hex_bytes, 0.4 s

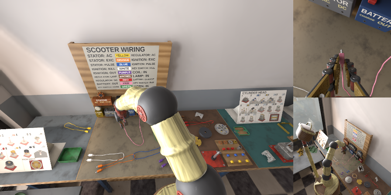R -183 748 547, -11 98 18, 88 1 48, 11. Base. Camera 863, 0 65 76, 100 0 0

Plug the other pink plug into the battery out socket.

83FA0E7FB7327F7B78FF5800800800
